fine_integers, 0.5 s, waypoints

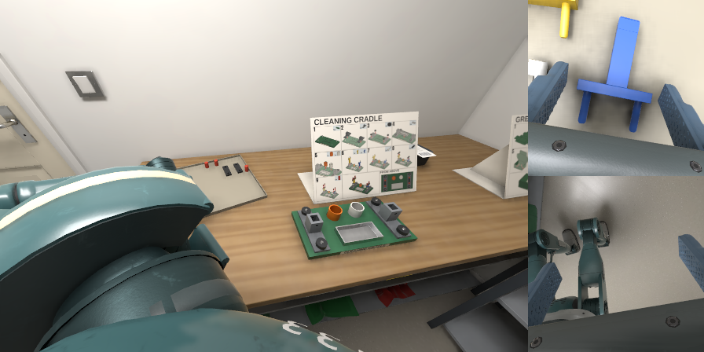R 329 -319 321, 0 0 -100, 0 -100 0, 110. L 152 579 40, 14 49 -86, 96 -28 -1, 85. Base. Head 49 37. Camera 86 66 467, 52 61 -60, 76 -65 0
32890,-31868,32116,-31415,-9,-5,11000,15176,57865,4031,-22066,-16504,-5968,8530,0,0,0,8622,6483

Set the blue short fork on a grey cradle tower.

32894,-31864,32162,-31415,-6,2,11000,15311,57783,2059,-22194,-16442,-5855,4530,16,-1,0,8620,6484
